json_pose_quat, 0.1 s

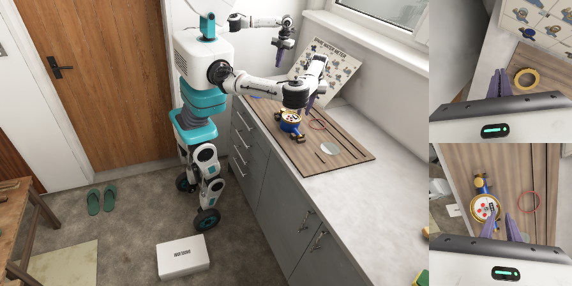R 421 -357 1028, 2 2 -100, 88 -47 1, 27. L 610 107 1039, 0 0 -100, 38 -93 -1, 3. Base. Camera -406 -1061 1719, 33 66 -67, 90 -43 2
{"right": {"position": [0.421, -0.357, 1.028], "rotation": [0.003, -0.858, -0.514, -0.016], "gripper": 0.027}, "left": {"position": [0.610, 0.107, 1.039], "rotation": [0.002, -0.981, -0.193, 0.001], "gripper": 0.003}, "base": [0.000, 0.000, 0.000]}

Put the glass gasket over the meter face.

{"right": {"position": [0.467, -0.363, 1.019], "rotation": [0.000, -0.946, -0.321, -0.038], "gripper": 0.042}, "left": {"gripper": 0.007}}
